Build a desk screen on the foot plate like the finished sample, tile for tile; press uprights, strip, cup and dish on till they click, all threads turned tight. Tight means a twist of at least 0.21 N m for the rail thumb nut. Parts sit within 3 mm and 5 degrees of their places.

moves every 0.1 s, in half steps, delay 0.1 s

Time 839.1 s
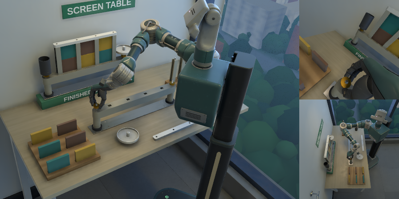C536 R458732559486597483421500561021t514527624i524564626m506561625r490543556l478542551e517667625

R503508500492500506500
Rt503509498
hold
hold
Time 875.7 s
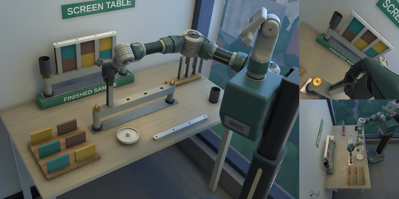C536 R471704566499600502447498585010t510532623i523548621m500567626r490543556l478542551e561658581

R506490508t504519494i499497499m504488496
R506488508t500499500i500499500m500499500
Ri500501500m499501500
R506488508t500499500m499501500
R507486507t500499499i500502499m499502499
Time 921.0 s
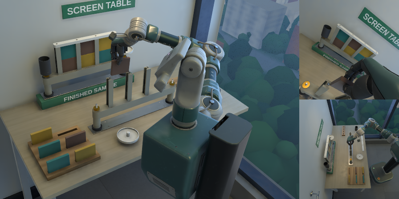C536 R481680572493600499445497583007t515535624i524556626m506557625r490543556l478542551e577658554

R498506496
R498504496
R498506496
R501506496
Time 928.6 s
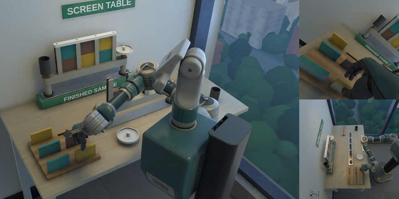C536 R449741500498600502443497582024t515527624i524566626m507566626r490540566l479540559e516679542

R500532497t500505500i500493500m499494500
R501520499t500505500i500493499
R501510499t500505500i500492499m500494500
R501504499t500504500i500493500m500494500
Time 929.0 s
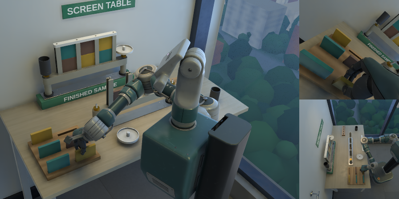C536 R449748500498600503443496582013t515532624i524559626m506561626r490540566l479540559e515682541

R500502497t500504500i500497500m500494500
Rt500499500i500501500m500494500
R500504497t500506498i499496498m500498498
Rt501513496i499492498m500496497r500501498l500500498
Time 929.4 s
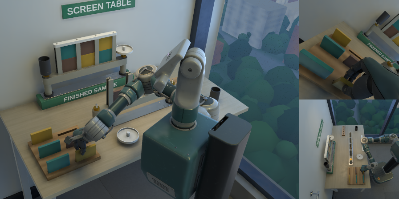C536 R449748500497600503443496582010t515531625i524557626m506556627r490540566l479540559e515683541

Rt502519494i498490497m500494496r500500497
Rt502519493i498490496m499492496l501500497
R500498497t502518494m499492496r500500497
R500476497r500500497l501501498
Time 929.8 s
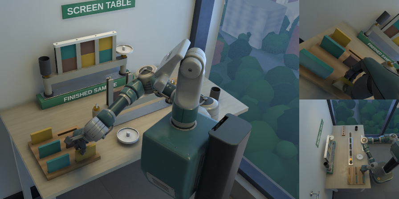C536 R449749501497600503443496582007t515534624i524555626m506556625r490540563l479540557e515683541

R501450499l500500498
R506422503r500500497l500500498
R509404508
R515396522r500501497l500501498
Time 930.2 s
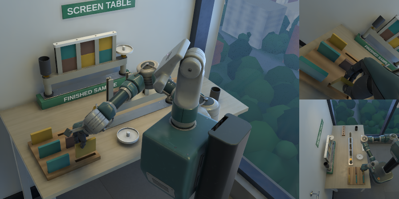C536 R450737501497600503443496582007t515534624i524555626m506556625r491540560l479540554e516678542

R523398537500500500500
R532406554499500501500
R540416566r499501498l500501498
R546428575
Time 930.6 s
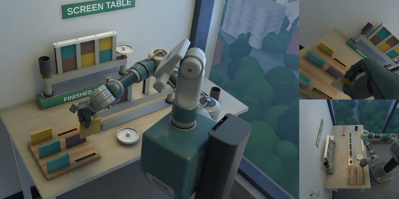C536 R455716510496600502443496582007t515534624i524555626m506556625r491541557l479541552e526666548

R549436580501500501500
R550442584500500503500i497490496r500502499
R550442584
R550444584
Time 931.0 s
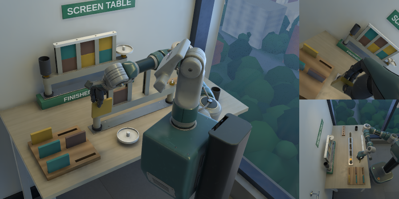C536 R466703528495600501443496582007t515534624i524555626m506556625r490543556l478542551e547660554

R550442584500500500500
R550444584
R552442586
R550444584500500503500
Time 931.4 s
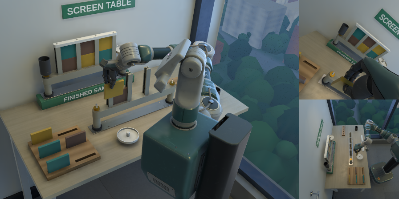C536 R477691546495600501443497582007t515534624i523555626m506556625r490543555l478542551e567659556

R550442584
R552442583e560496488
R550442584500500500500
R550442584
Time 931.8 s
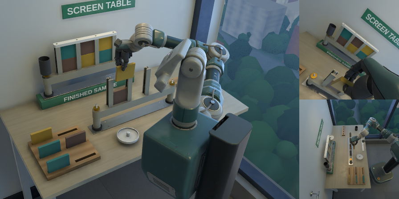C536 R488679564493600500442496582007t515534624i523555626m506556625r490543555l478542551e582659553

R550448584
R550470581500500503500
R546500575
R532526548
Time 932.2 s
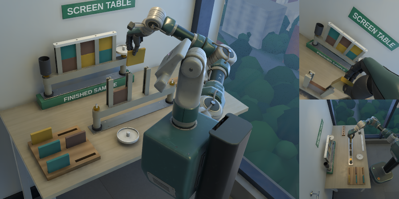C536 R498671582492600499442496582007t515534624i523555626m506556625r490543555l478542551e589659552

R513538518
R503528500500500500500
hold
hold
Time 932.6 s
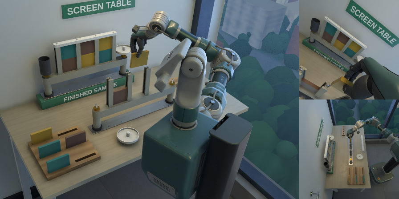C536 R501677587492600499442496582007t515534624i523555626m506556625r490543555l478542551e593662550

hold
R500502497
R500506497499502499500
R500510494497502497500
R500510494496500499500
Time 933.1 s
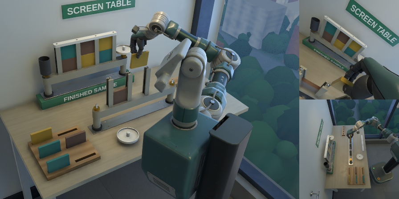C536 R501678587492600498443497582007t515534624i523555626m506556625r490543555l478542551e593662550

R500510497496500499500
R501510499497502497500
R500508494t503518494i498489496m500493497
R498506493
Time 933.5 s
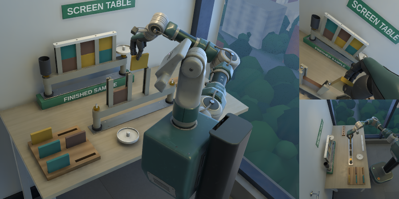C536 R501681587494600495444500583007t515534624i523555626m506556625r490543555l478542551e593663551

R498504496499500501500
R500506497
R501506499
R503504497
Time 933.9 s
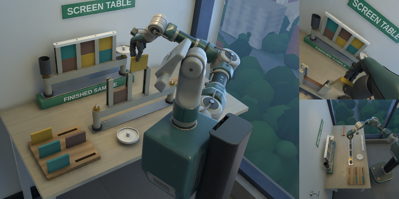C536 R501682587494600495444501583007t515534624i524555626m506556625r490543555l478542551e593663551

R503502497503500497500
R498504496505500494500
R495508493505500494500
R494510492503500494500
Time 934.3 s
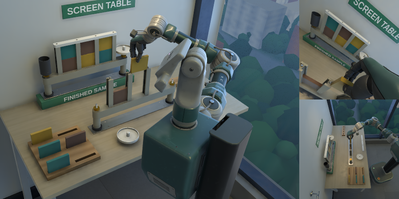C536 R501684587496600497444500583007t515534624i524555626m506556625r490543555l478542551e593663551

R495508493503500494500
R497504494
hold
hold
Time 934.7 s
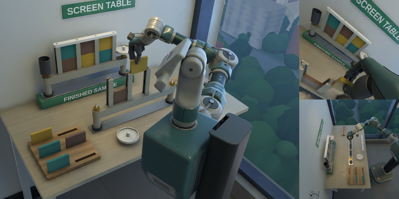C536 R500685586499600498444501583007t515534624i524555626m506556625r490543555l478542551e592663551

R501520496
R500542497
R500558497
R500564497499502501500
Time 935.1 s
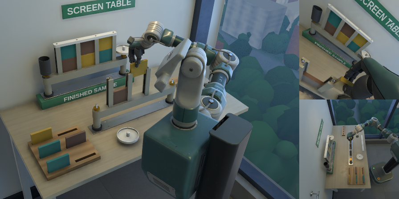C536 R500691586499600498444501583007t515534624i524555626m506556625r490543555l478542551e593664551

R500566494e517510494
R500566494e515510495
R500564494e513510495
R500566494499500501500
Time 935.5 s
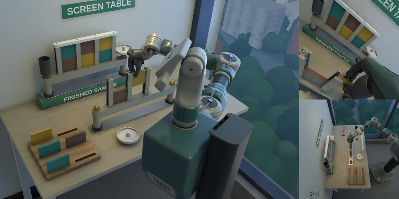C536 R500705586499600498445501583007t515534624i524555626m506556625r490543555l478542551e595667550

R500564494
R500560494
R500546494
R500532494
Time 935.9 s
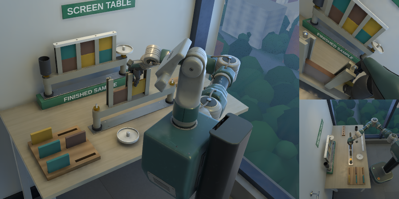C536 R500716586498600497445501583007t514534624i524555626m506556625r490543555l478542551e596669550

R500516494
hold
Rt504518494
hold
Rt503513496i498491497m499494498
R500498494t501505499i499497499m500498499
R500496494t500499500i500501500m500501500
R498496496500502500500t500499500i500501500
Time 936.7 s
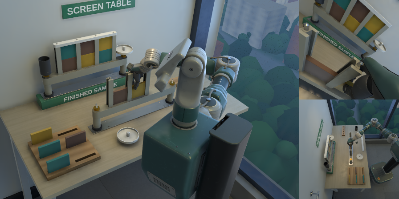C536 R500721586498600498445501583007t515534624i524556626m506557626r490543555l478542551e596670550

R498494496t500498500i500501500m500502500
Rt500498500i500502500m500502500
R500490497t500495499i500507499m500507499r500499501l500499501
R500480497t501495500i500509499m500507499r500499502
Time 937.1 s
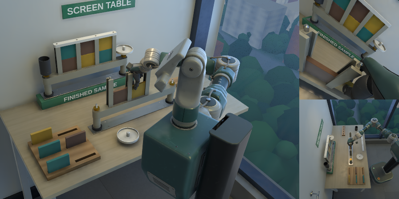C536 R500720586498600497445501584012t514531624i524558626m506559626r490543555l478542551e596670550

R501466499t501497500i500507500r500498506l501498505
R501438499i500503500r500499504l501499504
R501410499i500501500m500501500r500498507
R500392497r500499505l501498503
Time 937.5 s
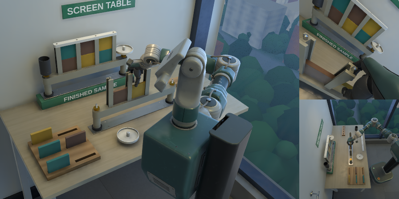C536 R500716586498600497445501584024t515527624i524566626m506566625r490541559l479540554e596669550

R497388494l501499503
R486394479r500500502e473472508
R471410457503498500500l500500501e466470510
R455450434l500500501e459478512
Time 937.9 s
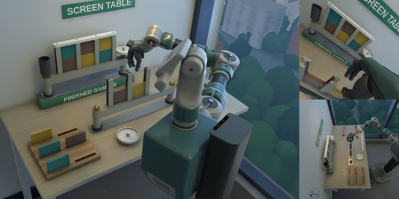C536 R499691585498600497445501584024t515527624i524567625m506566625r490540565l479539558e593664551

R443494415l500500501e457484512
R437524409
R438536411
R438542411
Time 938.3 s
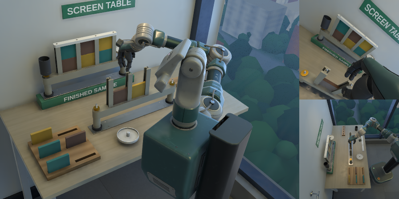C536 R488687569498600499445500583024t515527624i524567625m506566625r490540566l479539559e583660553

R440542409501498501500
R440540409
R440540409
R438540411
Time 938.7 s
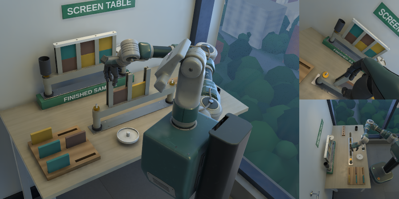C536 R477695553497600500444499583024t515527624i524567625m506566625r490540566l479539559e568660556

R438540411
R440540412e403500487
R440540412501498499500
R438540411
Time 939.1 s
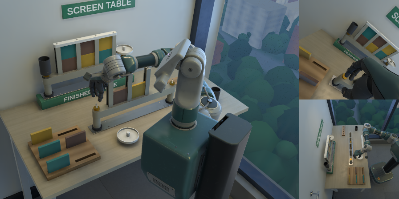C536 R462704533498600500444499583024t515527624i524567625m506566625r490540566l479539559e548661555

R440540409
R441540410
R440540412501500501500
R438540411
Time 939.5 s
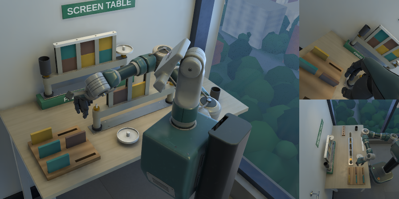C536 R448713515498600501443499582024t515527624i524567625m506566625r490540566l479539559e526663548

R438540411
R441540410
R441542413501498501500
R446550420
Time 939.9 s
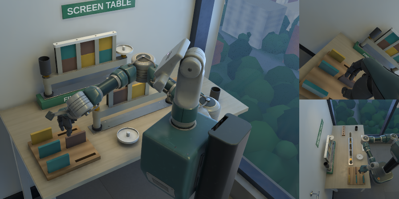C536 R435722497498600501444498583024t515527624i524567625m506566625r490540566l479539559e507667535

R455560431
R473558456
R489548479
R497528494
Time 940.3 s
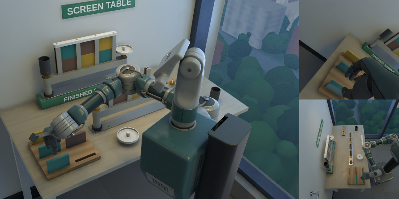C536 R425733483498600502443497582024t515527624i524567625m506566625r490540566l479539559e495674523

hold
R501500499
hold
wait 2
R501500499
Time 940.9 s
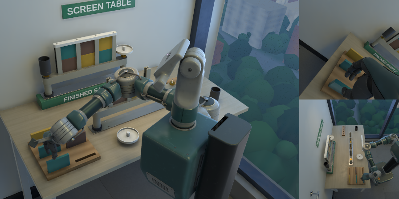C536 R425737483498600502443497582024t515527624i524567625m506566625r490540566l479539559e495676522

R503500500
hold
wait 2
R499516501503500500500
R497534503
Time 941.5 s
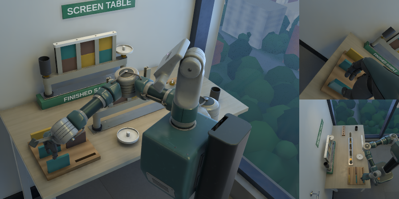C536 R425737483498600502443497582024t515527624i524567625m506566625r490540566l479539559e495676522

R499544501
R500542500t500503500i500497500m500498500
R501532499t500505500i500495500m500496500
R501520499i500495500
